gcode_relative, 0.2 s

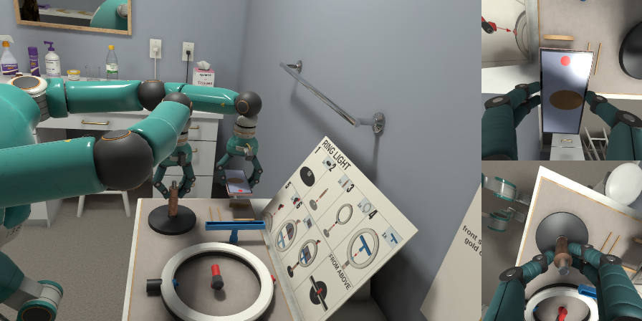R 489 59 865, 0 2 -100, 89 46 1, 18, tips 0 -18 145, 12 17 146, -12 16 146. L 673 146 856, 0 -1 -100, -100 -5 0, 64, tips 0 43 145, 12 -38 147, -12 -38 147. Base. Camera 503 -753 1372, 17 88 -44, 98 -12 12

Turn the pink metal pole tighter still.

T1 G91 G1 X-0.7 Y0.8 Z0.0 A-0.2 B0.6 C-21.5 S0.0
T1 M100 (thumb) 0.0 22.6 -17.5
T1 M100 (index) 0.0 -18.2 -11.5
T1 M100 (middle) 0.0 -17.6 -12.0
T2 G91 G1 X0.0 Y0.0 Z0.0 A0.0 B0.0 C0.0 S49.1
